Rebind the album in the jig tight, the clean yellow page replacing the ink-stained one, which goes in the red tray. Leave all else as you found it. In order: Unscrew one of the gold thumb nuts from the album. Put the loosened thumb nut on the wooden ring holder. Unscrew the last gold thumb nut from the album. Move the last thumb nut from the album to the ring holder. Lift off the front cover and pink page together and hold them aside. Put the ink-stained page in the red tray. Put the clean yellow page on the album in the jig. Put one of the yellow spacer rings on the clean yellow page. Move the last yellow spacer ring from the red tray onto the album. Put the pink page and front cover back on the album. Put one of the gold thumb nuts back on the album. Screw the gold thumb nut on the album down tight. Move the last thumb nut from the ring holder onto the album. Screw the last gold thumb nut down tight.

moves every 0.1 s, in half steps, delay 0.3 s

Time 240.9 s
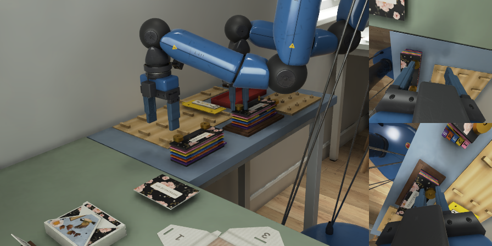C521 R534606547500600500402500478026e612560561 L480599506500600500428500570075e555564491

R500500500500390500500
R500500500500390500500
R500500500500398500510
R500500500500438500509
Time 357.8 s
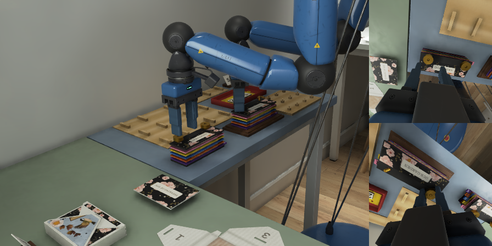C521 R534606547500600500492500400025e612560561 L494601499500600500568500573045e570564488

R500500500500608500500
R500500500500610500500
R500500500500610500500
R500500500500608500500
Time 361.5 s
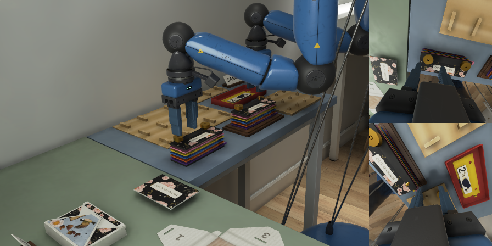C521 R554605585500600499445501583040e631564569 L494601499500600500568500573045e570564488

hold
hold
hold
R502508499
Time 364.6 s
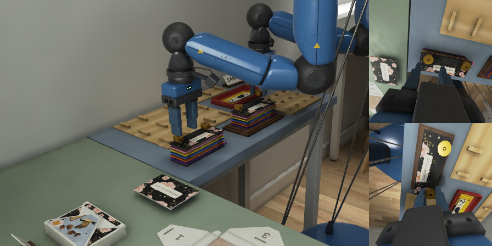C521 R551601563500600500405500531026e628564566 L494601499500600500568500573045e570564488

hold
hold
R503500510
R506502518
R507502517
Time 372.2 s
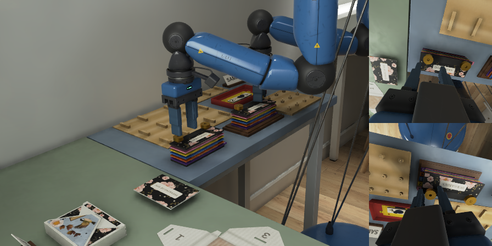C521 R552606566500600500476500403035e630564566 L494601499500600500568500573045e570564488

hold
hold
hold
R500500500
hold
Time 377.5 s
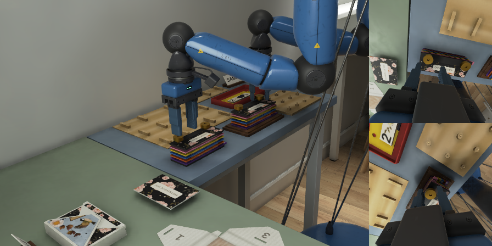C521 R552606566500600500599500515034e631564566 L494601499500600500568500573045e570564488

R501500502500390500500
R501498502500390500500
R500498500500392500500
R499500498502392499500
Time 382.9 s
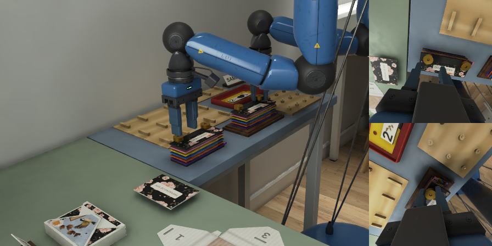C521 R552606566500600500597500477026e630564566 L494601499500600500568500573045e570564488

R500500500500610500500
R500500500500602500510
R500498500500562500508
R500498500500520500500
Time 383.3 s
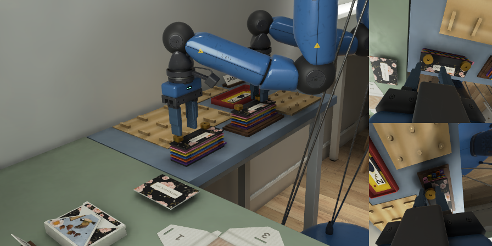C521 R552606566500600500548500412026e630564566 L494601499500600500568500573045e570564488

hold
hold
hold
hold
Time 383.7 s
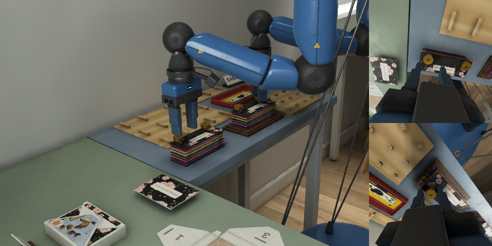C521 R552606566500600500522500402034e630564566 L494601499500600500568500573045e570564488

hold
R500500500500454500500
R500500500500408500500
R502500499500392500500
R502500499500392500500
R500500500500392500500
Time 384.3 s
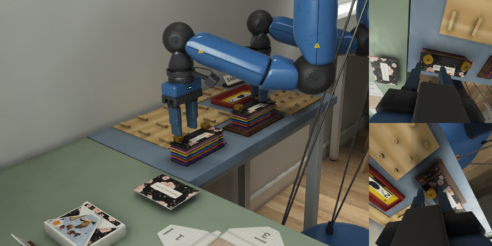C521 R552606566500600500554500416034e630564566 L494601499500600500568500573045e570564488

R501500502500390500500
R501500502500390500500
R500500500500392500500
R500500500500392500500
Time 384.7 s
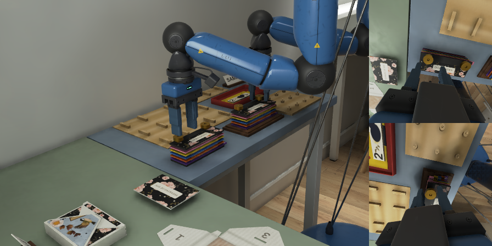C521 R552606566500600500599500484034e631564566 L494601499500600500568500573045e570564488

R500500500499390498500
R500498500499390498500
R500498500500392500500
R500500500500392500500
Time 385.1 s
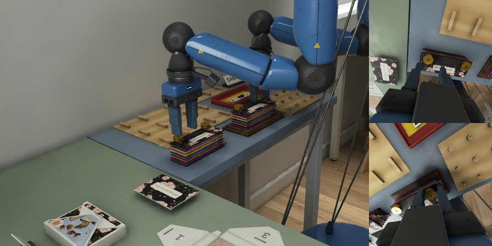C521 R552606566500600500578500562034e631564566 L494601499500600500568500573045e570564488

R500500500500390500500
R500500500500390500500
R500500500500392500500
R500500500500392500500
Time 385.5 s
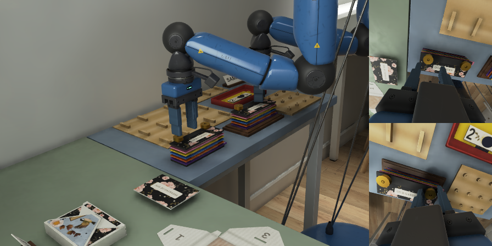C521 R552606566500600500506500600034e630564566 L494601499500600500568500573045e570564488

R500498500500390500500
R500498500500390500500
R500500500500392500500
R502500499500392500500
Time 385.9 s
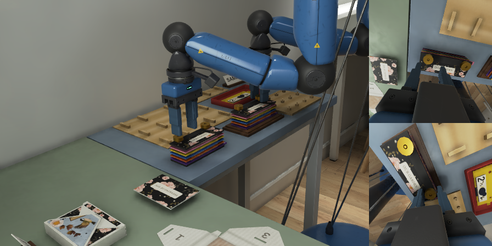C521 R552606566500600500430500571034e630564566 L494601499500600500568500573045e570564488

R502500499500390500500
R500500500500390500500
R500500500500392500500
R500500500500392500500
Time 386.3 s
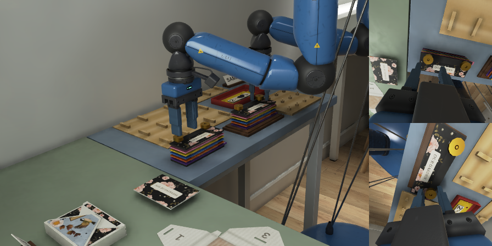C521 R552606566500600500400500495034e631564566 L494601499500600500568500573045e570564488

R500500500500392500500
R500498500500392500500
R500498500500398500500
R500500500500436500500
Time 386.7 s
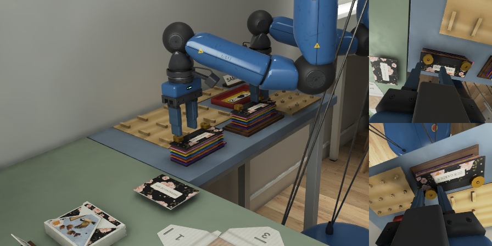C521 R552606566500600500436500423034e630564566 L494601499500600500568500573045e570564488

hold
hold
R500500500498500501466
hold
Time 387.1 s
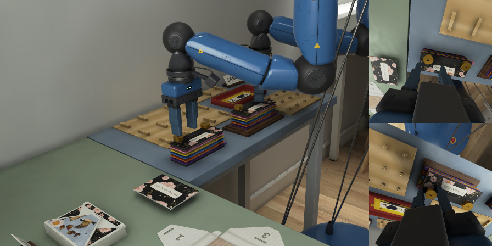C521 R552606566500600500480500402034e630564566 L494601499500600500568500573045e570564488

hold
hold
hold
hold
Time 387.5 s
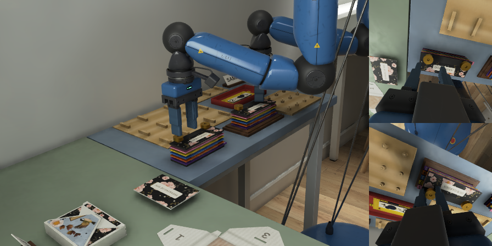C521 R552606566500600500480500402025e631564566 L494601499500600500568500573045e570564488

R500498500502548499500
R500498500502594499500
R500500500500608500500
R500500500500608500500
R500498500500608500500
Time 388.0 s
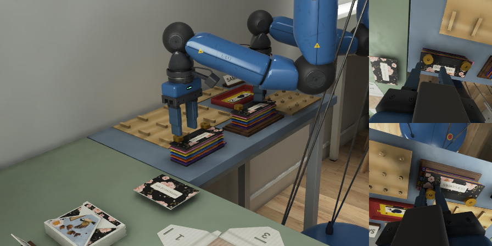C521 R552606566500600500447500415024e630564566 L494601499500600500568500573045e570564488

R500498500500608500500
R500500500500610500500
R500500500500610500500
R502498499499608498500
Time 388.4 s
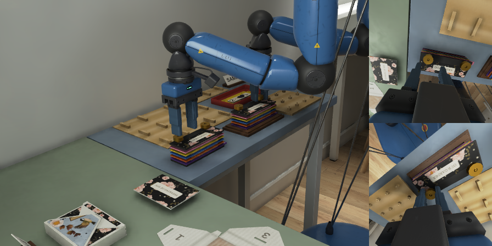C521 R552606566500600500402500481024e631564566 L494601499500600500568500573045e570564488

R502498499499608498500
R500500500500610500500
R500500500500610500500
R500498500500610500500
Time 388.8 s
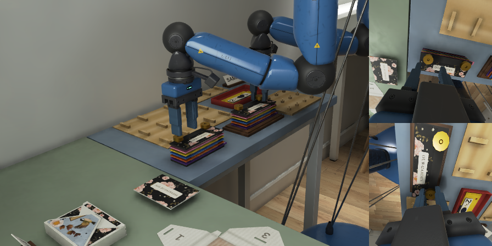C521 R552606566500600500420500560024e631564566 L494601499500600500568500573045e570564488

R500498500500610500500
R500498500500608500500
R500498500498608501500
R500500500498610501500
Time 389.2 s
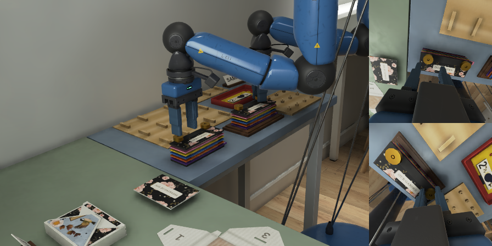C521 R552606566500600500492500600024e631564566 L494601499500600500568500573045e570564488

R500498500500610500500
R500498500500608500500
R500500500498608501500
R500500500498610501500
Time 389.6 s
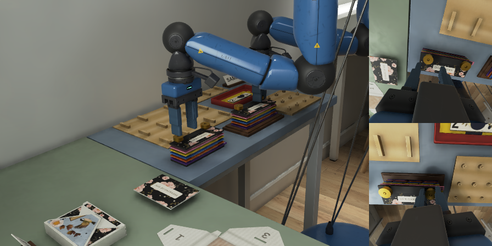C521 R552606566500600500569499572024e630564566 L494601499500600500568500573045e570564488

R500498500500610500500
R500498500500608500500
R500500500500608500500
R500500500501610502500
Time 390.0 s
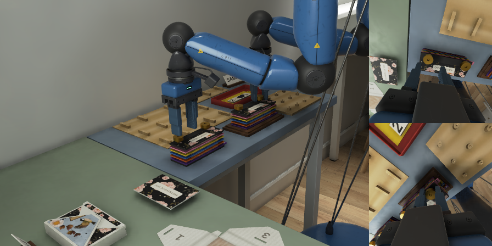C521 R552606566500600500600500497024e630564566 L494601499500600500568500573045e570564488

R502498499501610502500
R502500499500608500500
R500500500500600500510
R500498500500564500500
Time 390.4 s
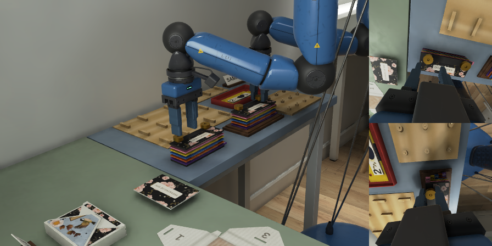C521 R552606566500600500565500424024e631564566 L494601499500600500568500573045e570564488

hold
hold
hold
R500500500
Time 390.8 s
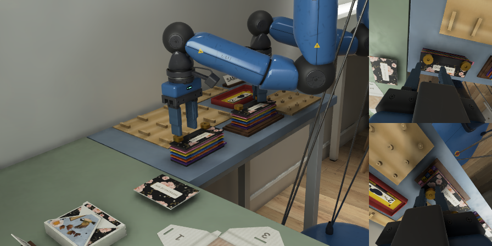C521 R552606566500600500522500402024e631564566 L494601499500600500568500573045e570564488

hold
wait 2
R500500500500454500500
R500500500500408500500
R500500500500392500500
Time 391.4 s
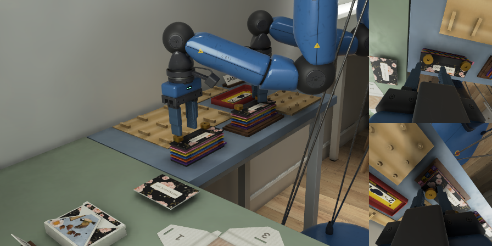C521 R552606566500600500522500402034e631564566 L494601499500600500568500573045e570564488

R500500500500392500500
R500498500500392500500
R500498500500390500500
R500500500500390500500
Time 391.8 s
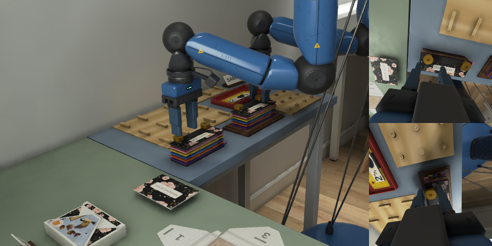C521 R552606566500600500583500445034e630564566 L494601499500600500568500573045e570564488

R500500500500392500500
R502500499500392500500
R502500499500390500500
R500500500500390500500
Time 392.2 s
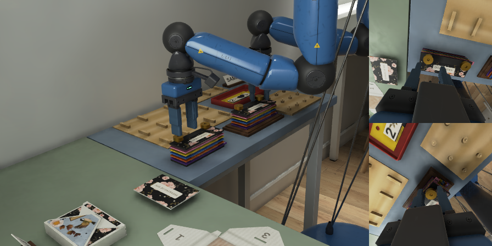C521 R552606566500600500597500525034e631564566 L494601499500600500568500573045e570564488

R500500500500392500500
R500498500500392500500
R500498500500392500500
R500500500500390500500
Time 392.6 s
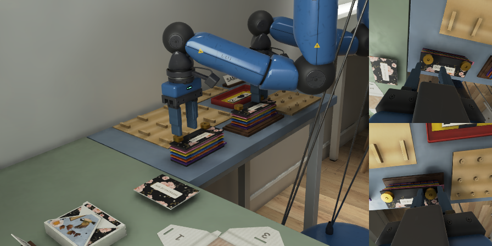C521 R552606566500600500546500589034e631564566 L494601499500600500568500573045e570564488

R500500500500390500500
R500500500500392500500
R500500500500392500500
R500500500500390500500
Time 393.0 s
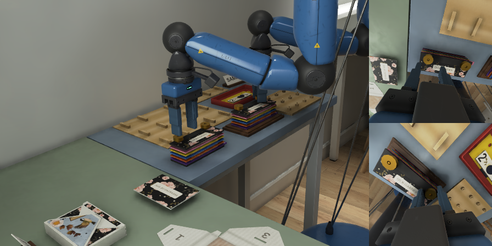C521 R552606566500600500465500594034e631564566 L494601499500600500568500573045e570564488

R500500500500392500500
R500498500500392500500
R500498500501390502500
R500500500501390502500
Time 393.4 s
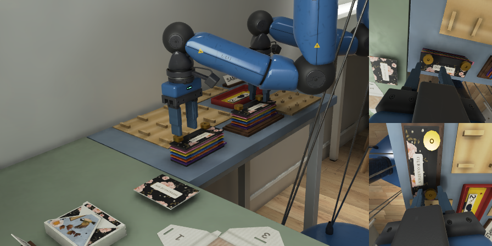C521 R552606566500600499407500537034e630564566 L494601499500600500568500573045e570564488

R502500499500392500500
R500500500500392500500
R500500500500398500500
R500500500500438500500
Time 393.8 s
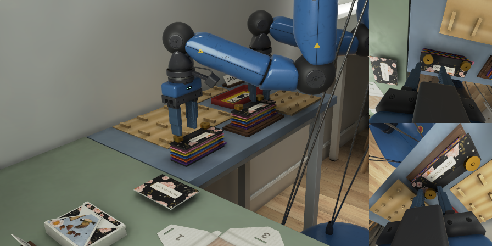C521 R552606566500600500410500455034e631564566 L494601499500600500568500573045e570564488

R500498500500480500500
hold
R500500500500500500466
hold
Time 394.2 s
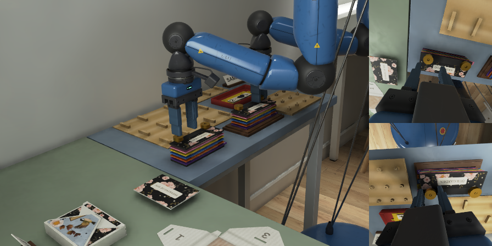C521 R552606566500600500442500419034e630564566 L494601499500600500568500573045e570564488

hold
hold
hold
hold
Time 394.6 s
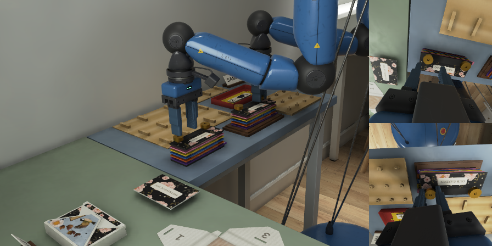C521 R552606566500600500442500419025e630564566 L494601499500600500568500573045e570564488

R500500500500546500500
R500500500500594500500
R500500500500608500500
R500500500500608500500
R500500500500608500500
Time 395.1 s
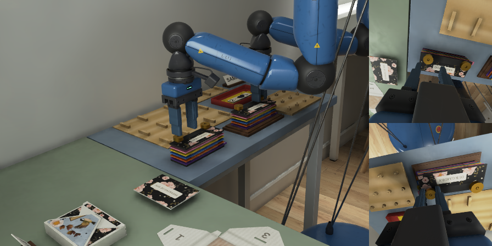C521 R552606566500600500417500444024e630564566 L494601499500600500568500573045e570564488

R500500500500608500500
R500500500500610500500
R500500500500610500500
R500500500500608500500
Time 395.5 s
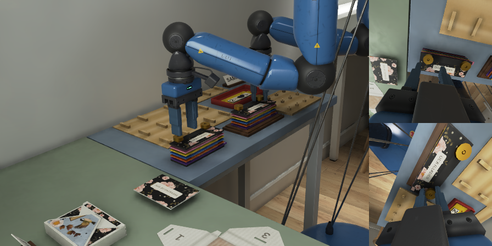C521 R552606566500600500403500523024e631564566 L494601499500600500568500573045e570564488

R500500500500608500500
R500500500500610500500
R500500500500610500500
R500500500500608500500
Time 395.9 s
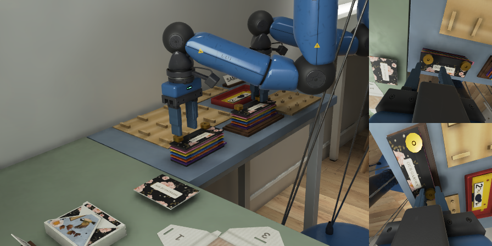C521 R552606566500600500452500588024e631564566 L494601499500600500568500573045e570564488

R500500500500608500500
R500500500500610500500
R500500500500610500500
R500500500500608500500
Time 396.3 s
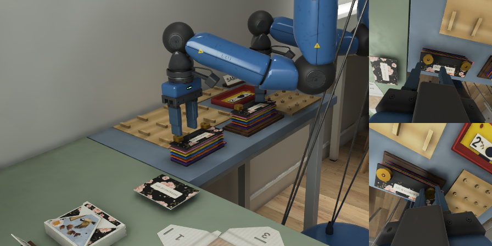C521 R552606566500600500533500594024e631564566 L494601499500600500568500573045e570564488

R500500500500608500500
R500500500500610500500
R500500500500610500500
R500500500500610500500
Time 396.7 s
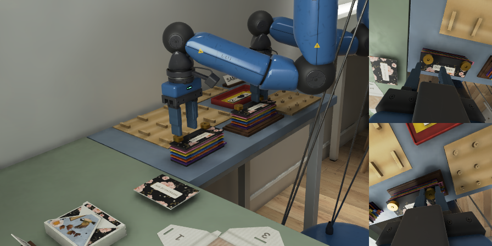C521 R552606566500600500592500539024e631564566 L494601499500600500568500573045e570564488

R500500500500610500500
R500500500500610500500
R500500500500602500500
R500500500500564500500
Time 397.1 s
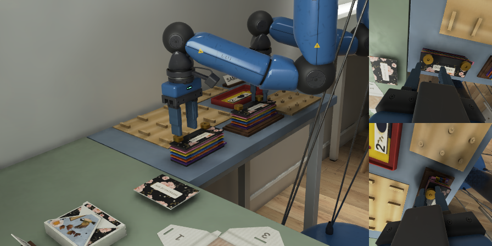C521 R552606566500600500591500458024e630564566 L494601499500600500568500573045e570564488

R500500500500526500500
hold
hold
R500500500500504500526
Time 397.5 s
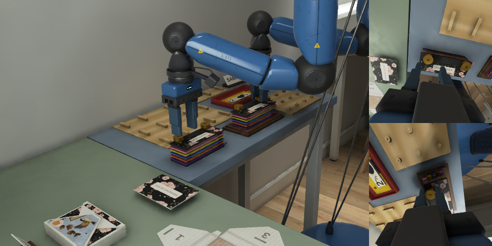C521 R552606566500600500561500421024e630564566 L494601499500600500568500573045e570564488

hold
hold
hold
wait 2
R503498501
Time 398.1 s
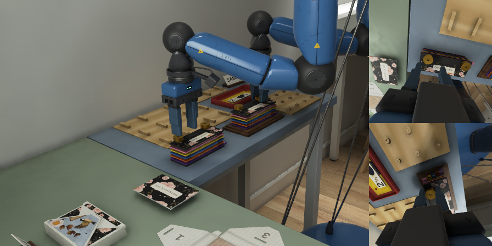C521 R552607566500600500560500420040e630564566 L494601499500600500568500573045e570564488

R514492508
R529486518
R552482534
R576482548
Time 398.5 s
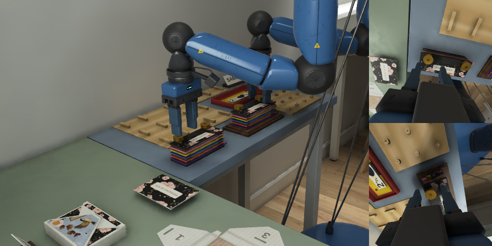C521 R553606566500600500559500420050e632564567 L494601499500600500568500573045e570564488

R587484554
R584484553
R561484538
R536486523
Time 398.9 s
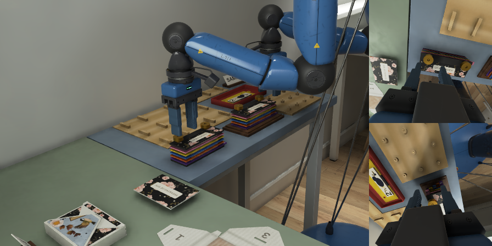C521 R566602574500600500559500420050e645564566 L494601499500600500568500573045e570564488

R516490512
hold
R500500500
hold
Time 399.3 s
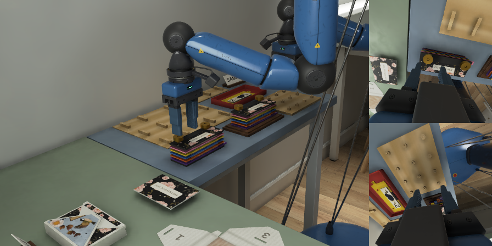C521 R578599582500600500559500419050e652564563 L495601499500600500568500573045e570564488

hold
hold
hold
hold
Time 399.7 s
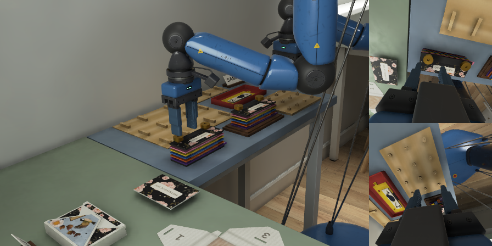C521 R578599582500600500559500420050e652564563 L494601499500600500568500573045e570564488

hold
hold
hold
hold
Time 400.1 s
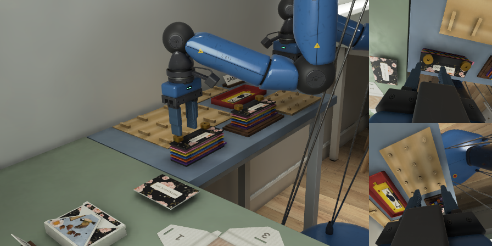C521 R578599582500600500559500420050e652564563 L494601499500600500568500573045e570564488

hold
hold
hold
hold
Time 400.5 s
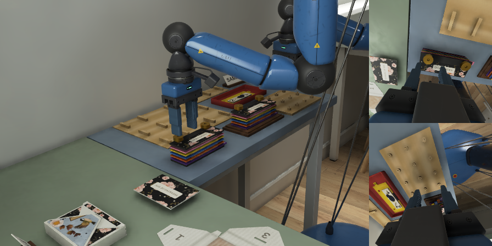C521 R578599582500600500559500420050e652564563 L494601499500600500568500573045e570564488

done
